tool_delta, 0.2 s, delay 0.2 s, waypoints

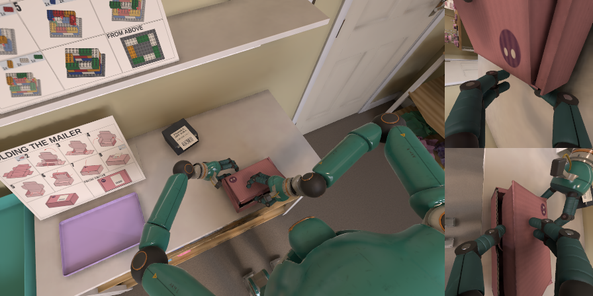R 109 796 268, -62 76 19, -39 -51 77, 42, tips 0 -31 146, 12 24 146, -12 32 147. L 27 854 371, 72 64 26, -53 75 -39, 29, tips 0 24 145, 12 -23 146, -12 -23 146. Base. Camera 891, -1 87 49, 100 1 0

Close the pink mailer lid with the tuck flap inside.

R497497495527499514510t500495499i500505500m500504499 L499500500500500500501t500500500i500499500m500499500 B500500500
